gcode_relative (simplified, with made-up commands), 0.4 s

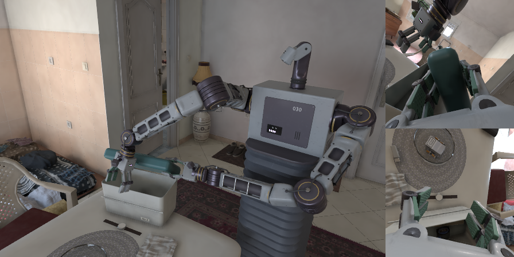R 601 -543 938, 30 -17 -94, -7 -99 15, 88. L 393 -426 979, 32 -95 2, -60 -19 78, 54. Camera 1217 333 1612, -74 -56 -36, -61 79 3

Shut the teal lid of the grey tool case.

T1 G91 G1 X-9.3 Y10.2 Z19.9 A0.1 B1.3 C14.6 S87.5
T2 G91 G1 X21.9 Y7.2 Z-23.7 A-5.0 B13.4 C-0.8 S43.7
